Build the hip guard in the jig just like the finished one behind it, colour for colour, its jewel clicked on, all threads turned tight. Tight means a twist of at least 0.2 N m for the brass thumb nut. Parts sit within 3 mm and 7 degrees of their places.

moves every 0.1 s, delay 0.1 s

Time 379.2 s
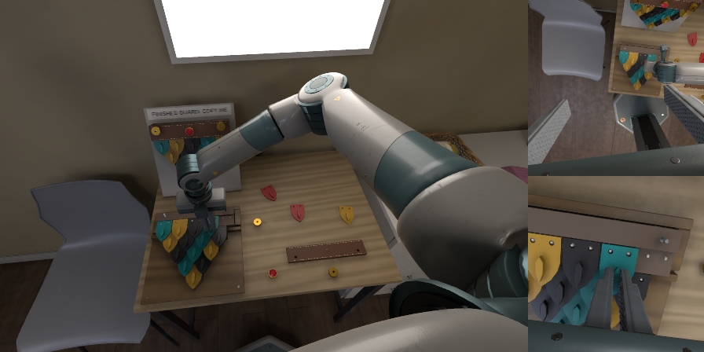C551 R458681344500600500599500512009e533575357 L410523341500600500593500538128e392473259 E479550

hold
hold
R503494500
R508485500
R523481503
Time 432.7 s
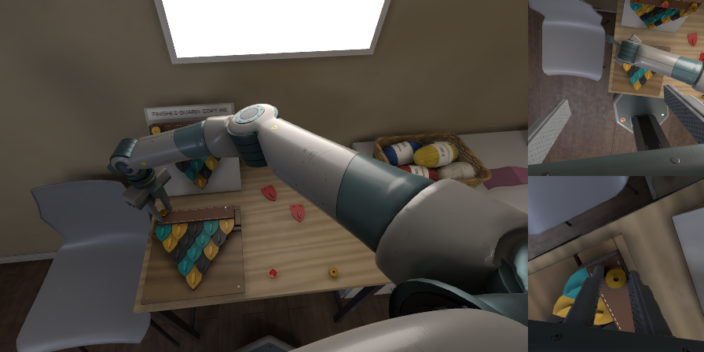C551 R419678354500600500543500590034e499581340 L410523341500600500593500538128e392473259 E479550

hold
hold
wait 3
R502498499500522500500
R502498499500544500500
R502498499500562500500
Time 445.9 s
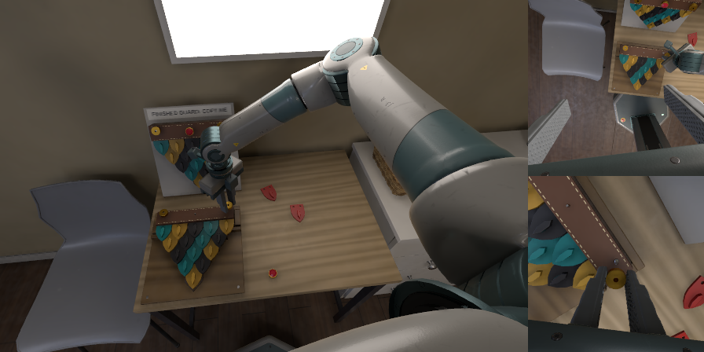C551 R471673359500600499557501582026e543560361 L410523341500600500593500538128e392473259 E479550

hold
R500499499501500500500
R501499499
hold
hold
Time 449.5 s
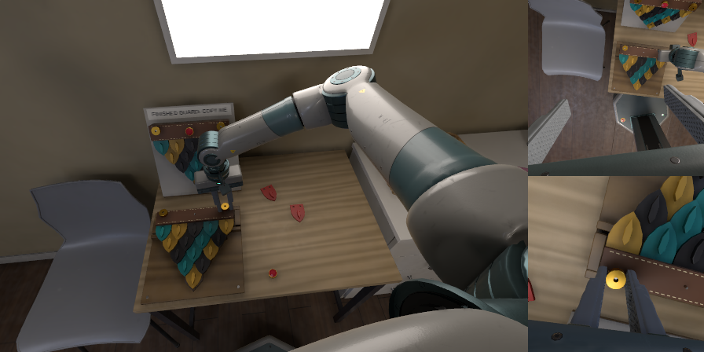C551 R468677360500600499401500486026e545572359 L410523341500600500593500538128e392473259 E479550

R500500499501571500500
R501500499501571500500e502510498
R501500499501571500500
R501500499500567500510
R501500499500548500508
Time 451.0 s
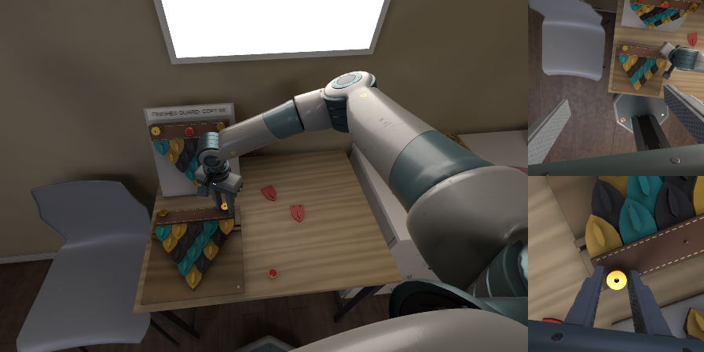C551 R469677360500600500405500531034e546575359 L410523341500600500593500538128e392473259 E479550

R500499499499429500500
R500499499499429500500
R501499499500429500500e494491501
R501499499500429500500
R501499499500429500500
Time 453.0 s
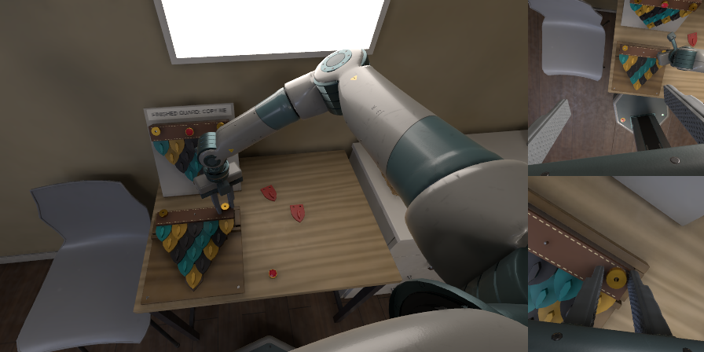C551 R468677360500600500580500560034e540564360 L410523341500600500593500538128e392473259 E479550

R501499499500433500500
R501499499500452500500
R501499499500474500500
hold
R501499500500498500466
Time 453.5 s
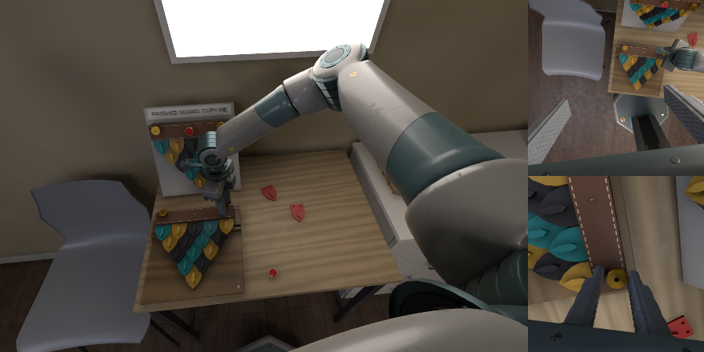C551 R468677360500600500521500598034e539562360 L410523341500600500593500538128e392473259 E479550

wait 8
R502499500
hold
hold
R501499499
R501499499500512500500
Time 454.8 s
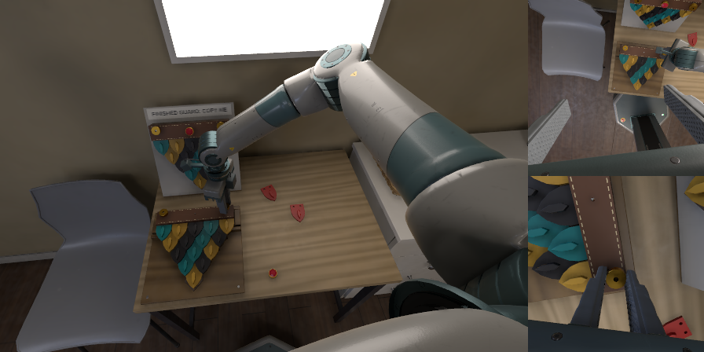C551 R469677360500600500520500598026e540562360 L410523341500600500593500538128e392473259 E479550

R501499499500533500500
R501499499500554500500
R501499499500565500500e499506499
R501499499500569500500
R501500499500570500500
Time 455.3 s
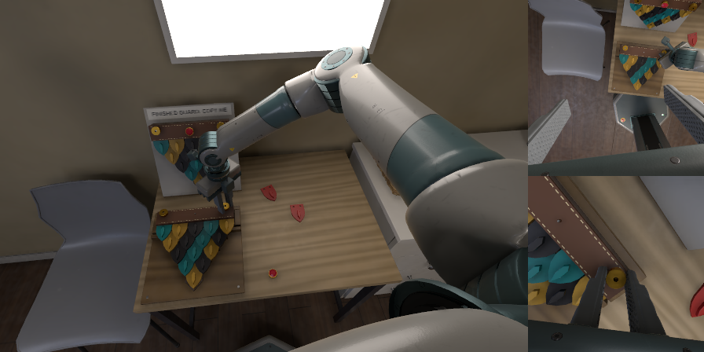C551 R469677360500600500571500570026e540563360 L410523341500600500593500538128e392473259 E479550

R501500499500571500500e500504500
R501500499500571500500
R501500499500571500500
R501499499500571500500
R501499499501571500500
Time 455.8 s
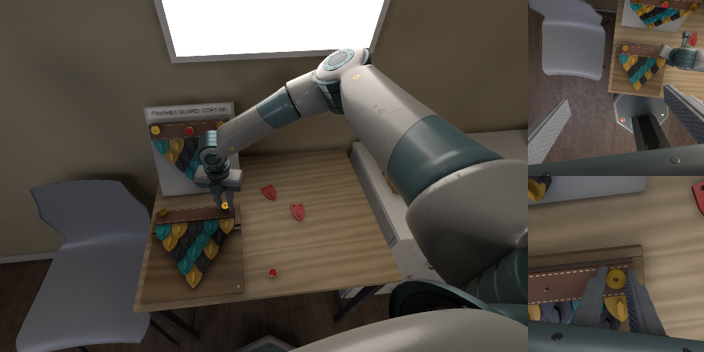C551 R469676360500600500597500476026e541564360 L410522341500600500593500538128e392472259 E479550

R501500499501571500500
R501500499501571500500e501505499
R501500499500571500500
R501500499500571500500
R501500499501571500500
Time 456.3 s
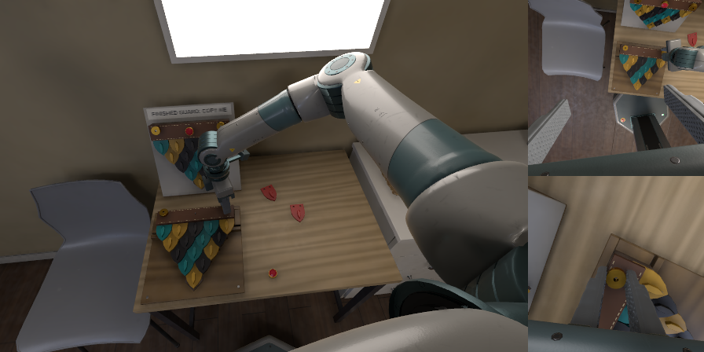C551 R469677360500600500530500405026e542566360 L410523341500600500593500538128e392473259 E479550

R501499499501571500500
R501500499501571500500e502507499
R501500499501571501500
R501500499501571500500
R501500499501571500500
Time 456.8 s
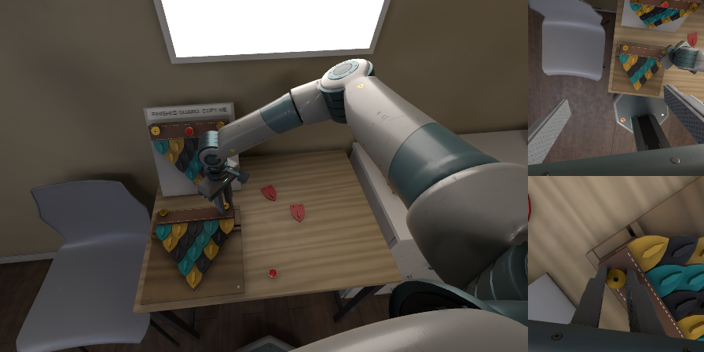C551 R469677360500600500435500424026e544569360 L410523341500600500593500538128e392473259 E479550

R501500498500571500500
R500500498501571500500e501508498
R500500498501571500500
R500500498500571500500
R500499498500571500500
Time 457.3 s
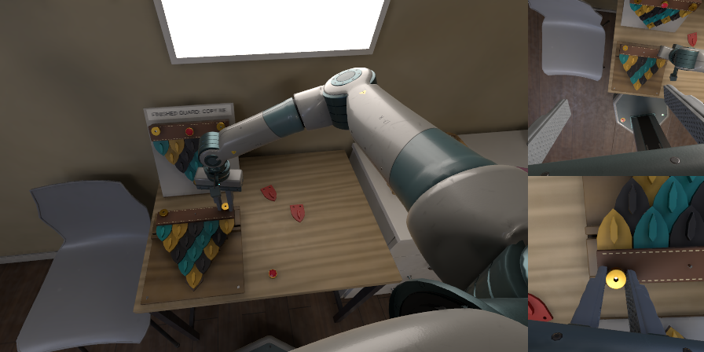C551 R469677360500600500401500516026e546573359 L410523341500600500593500538128e392473259 E479550

R500499499500571500500e501510498
R500499499500571500500
R500499499500559500510
R500499499500537500509
hold
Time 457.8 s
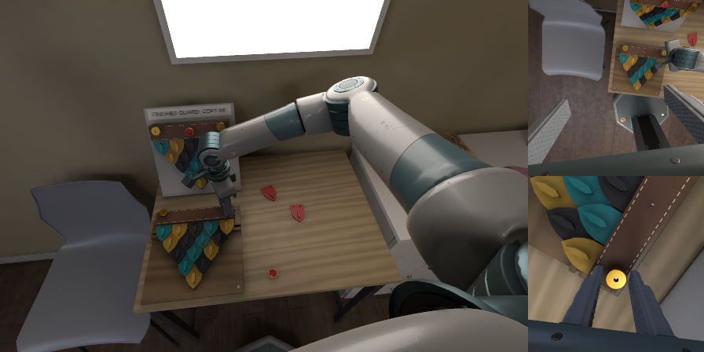C551 R469677360500600500457500590036e547577358 L410523341500600500593500538128e392473259 E479550

hold
R501499499500489500500
R501499499500466500500
R501499499500446500500e494490502
R500499499500434500500
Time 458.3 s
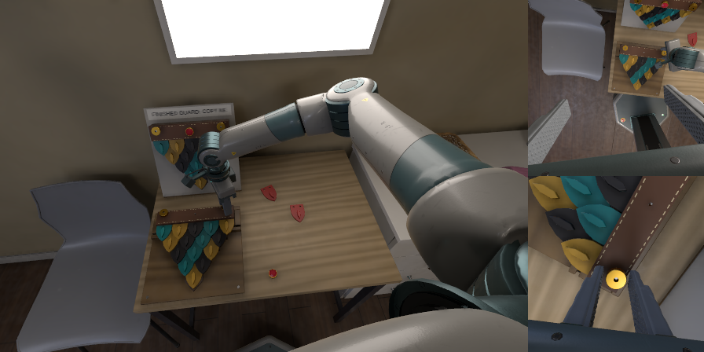C551 R469677360500600500446500584035e547577358 L410523341500600500593500538128e392473259 E479550

R500499499500430500500
R501499499500429500500
R501499500500429500500
R501499499500429500500e494492501
R500499499499429500500
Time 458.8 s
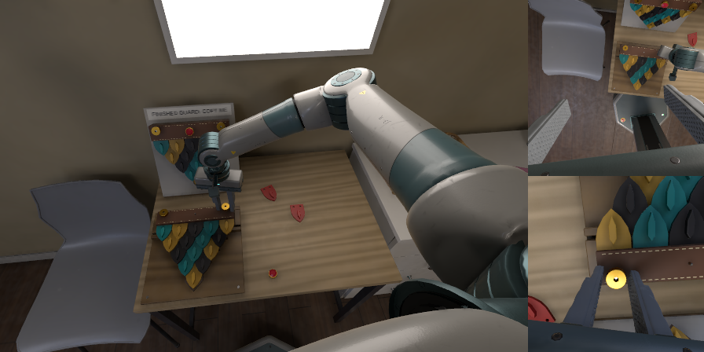C551 R469678360500600500401500489035e545573359 L410523341500600500593500538128e392473259 E479550

R500499499499429500500
R500499499500429500500
R501499499500429500500
R501499499500429500500e494492501
R501499499500429500500
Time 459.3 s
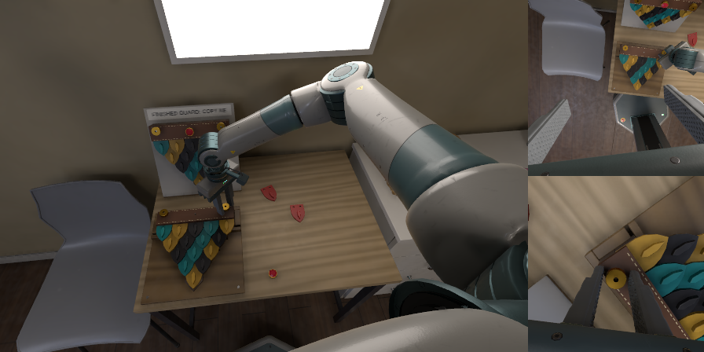C551 R469678360500600500448500414035e544570359 L410523341500600500593500538128e392473259 E479550

R501499499500429500500
R501499499499430500500
R501499499499430500500
R501499500500429500500e494495500
R500499499500429500500
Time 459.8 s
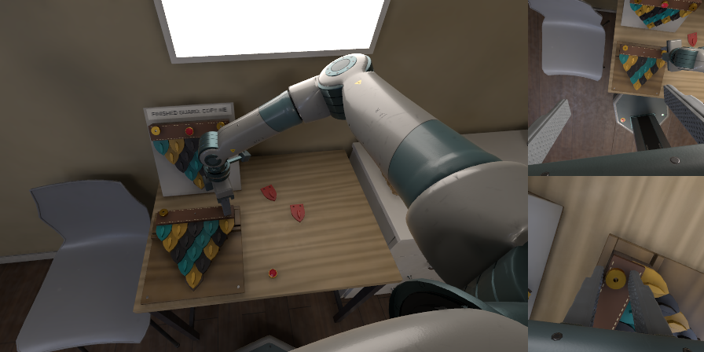C551 R469677360500600500554500416035e542567360 L410523341500600500593500538128e392473259 E479550

R500498499500429500500
R500499499500429499500
R501499499500429499500
R501499499500429500500
R501499499500429500500e495496500
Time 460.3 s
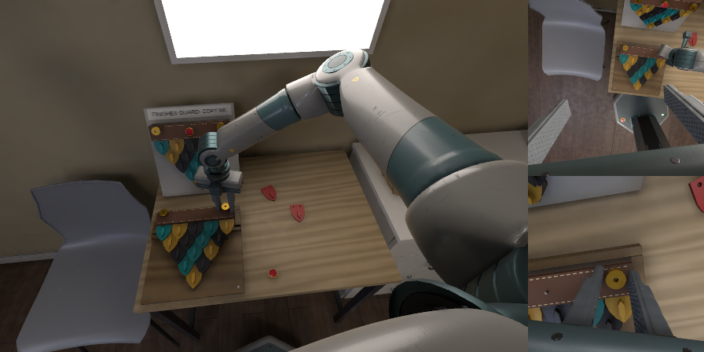C551 R469677360500600500600500493035e541565360 L410523341500600500593500538128e392473259 E479550

R501499499500429500500
R500499499500429500500
R500499499500429499500
R500499499500429499500
R501499499500441499500
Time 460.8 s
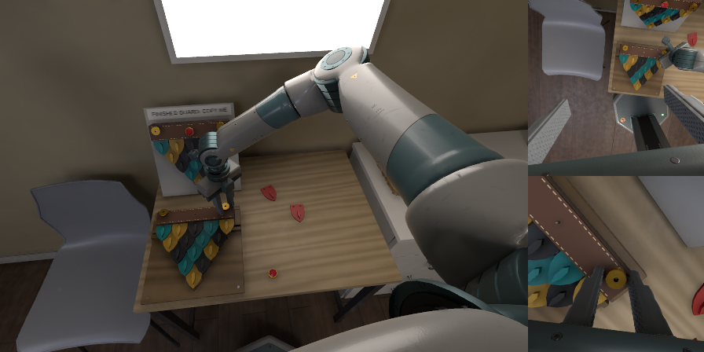C551 R469677360500600500550500587035e540563360 L410523341500600500593500538128e392473259 E479550

R501499500500463500500
hold
hold
R501499499500499500465
hold
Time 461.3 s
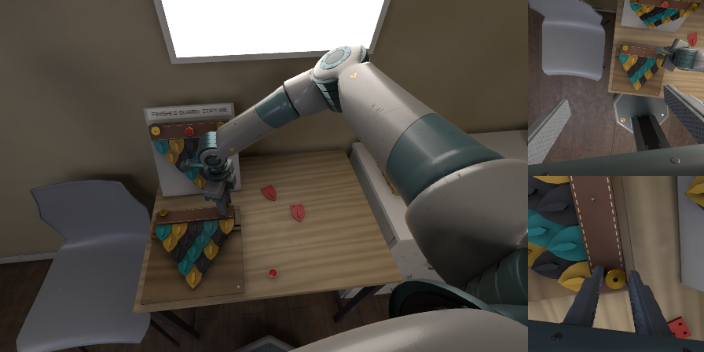C551 R469677360500600500519500598035e540563360 L410523341500600500593500538128e392473259 E479550

hold
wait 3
R501499499500523500500e498501500
R501499499500546500500
R501499499500563500500
R501499499500569500500
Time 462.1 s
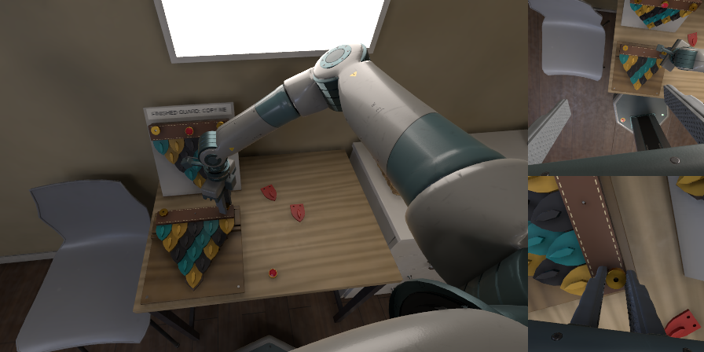C551 R469677360500600500539500592026e540562360 L410522341500600500593500538128e392472259 E479550

R501499499500570500500e500505499
R501499499500571500500
R500499499501571500500
R500499499501571500500
R500499499501571500500e501506499
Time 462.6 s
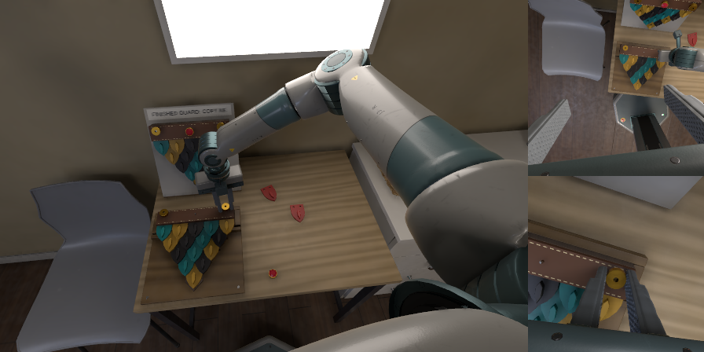C551 R469678360500600500599500517026e541564360 L410523341500600500593500538128e392473259 E479550

R500499499500571500500
R500499499500571500500
R501499499501571500500e501504500
R501499499501571500500
R500499499501571500500
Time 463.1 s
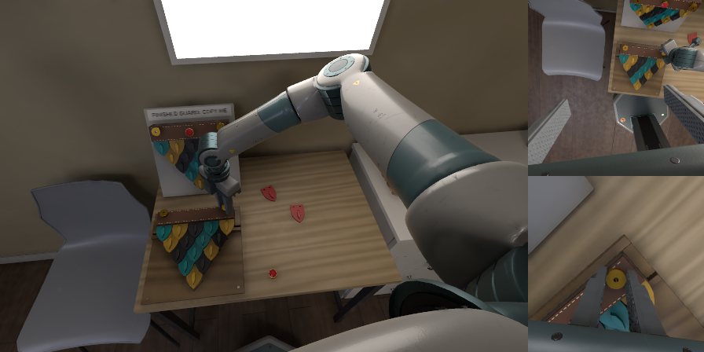C551 R469678360500600500566499425026e542567360 L410523341500600500593500538128e392473259 E479550

R500499499501571501500
R500499499501571501500
R501499499501571501500e502507499
R501499499501571500500
R501499499501571500500
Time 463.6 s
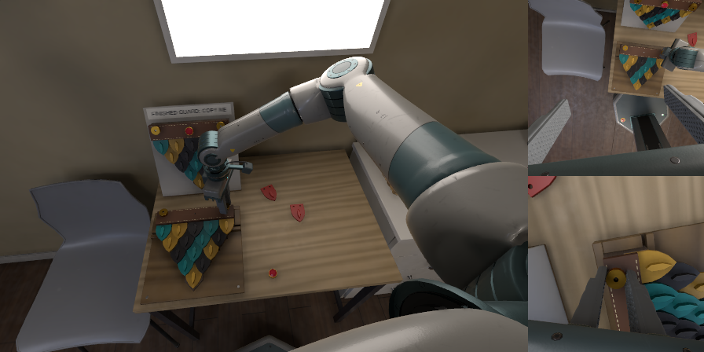C551 R469677360500600500461500408026e543569360 L410523341500600500593500538128e392472259 E479550

R501499499501571500500
R501499499501571500500e501507499
R500499499501571500500
R500499499501571500500
R500499499500571500500
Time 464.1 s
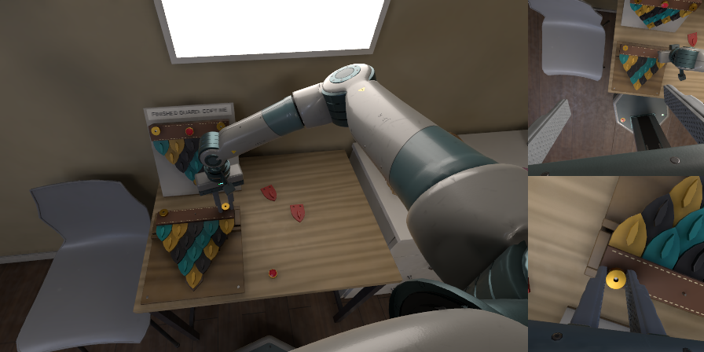C551 R469677360500600500403500476026e545571359 L410523341500600500593500538128e392473259 E479550

R500499499500571500500
R500499499500571500500e501510498
R501499499500572500500
R501499499500568500510
R501499499500549500508
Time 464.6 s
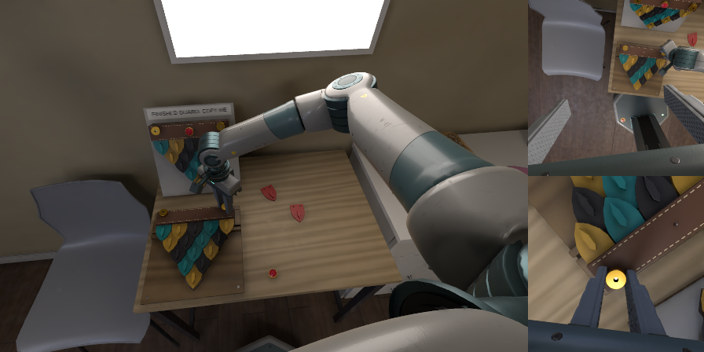C551 R469677360500600500429500570026e546575359 L410523341500600500593500538128e392473259 E479550

hold
hold
R500499499500499500500
R500499499500478500500e494494501
R500499499500455500500
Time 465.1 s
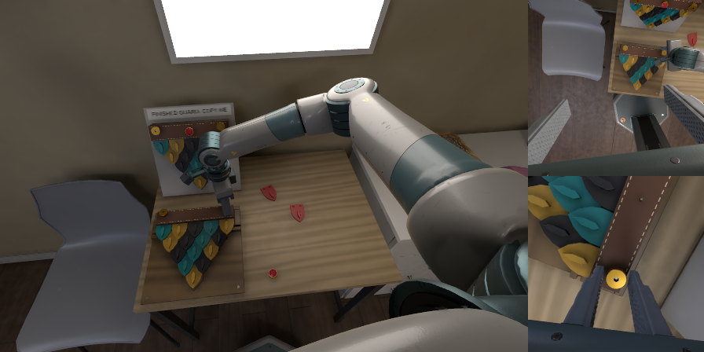C551 R469677360500600500464500593034e547578358 L410523341500600500593500538128e392473259 E479550

R500499499500439500500
R501499499500432500500
R501499499500430500500
R501499499500429500500e494492501
R501499499500429500500
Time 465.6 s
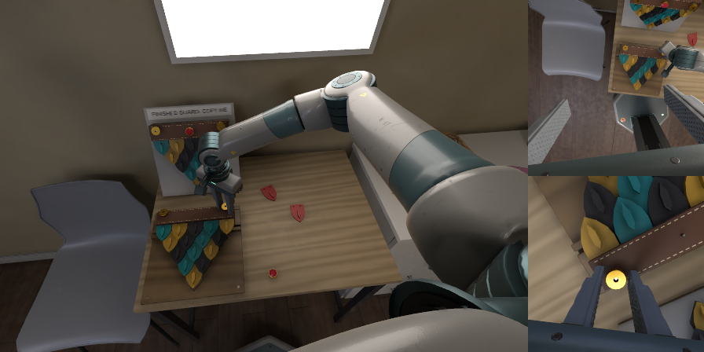C551 R469677360500600500408500540034e546574359 L410523341500600500593500538128e392473259 E479550

R500499499500429500500
R500499499500429500500
R500499499500429500500e494492501
R501499499500429500500
R501499499499429500500
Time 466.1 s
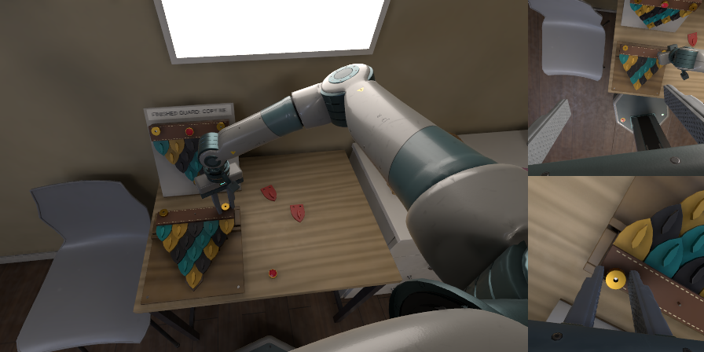C551 R469678360500600500418500443034e544571359 L410523341500600500593500538128e392473259 E479550

R501499499499429500500
R501499500500429500500
R501499499500429500500e494495500
R500499499500429500500
R500499499500429500500
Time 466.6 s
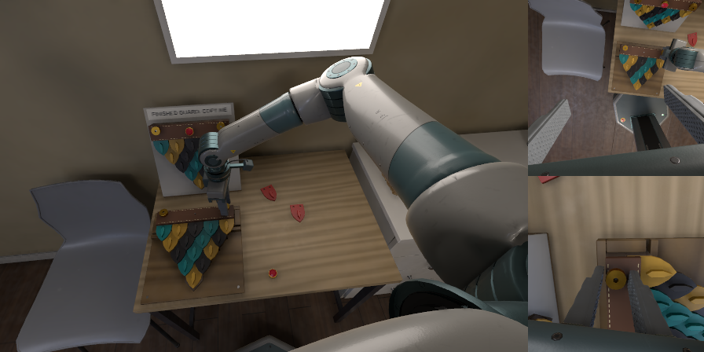C551 R469678360500600500516500401034e542567360 L410523341500600500593500538128e392472259 E479550

R501499499500429500500
R501499499500429500500e494496500
R501498499500429499500
R500499499500429499500
R500499499500429499500
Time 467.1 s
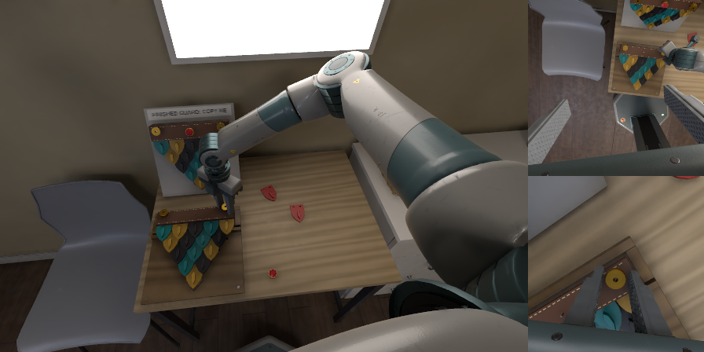C551 R469678360500600500588500453034e541566360 L410523341500600500593500538128e392473259 E479550

R500499499499429500500
R501499499499429500500e496496500
R501499500500429500500
R501499499500429500500
R501499499500429500500
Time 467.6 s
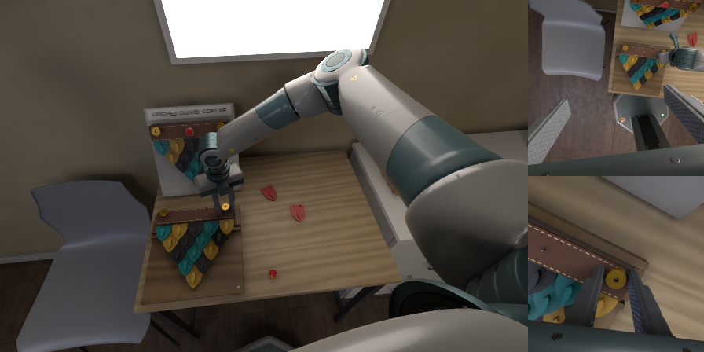C551 R469678360500600500586500551034e540564360 L410523341500600500593500538128e392473259 E479550

R501499499500433500500
R501499499500452500500
R501499499500474500500
hold
R500499499500497500466
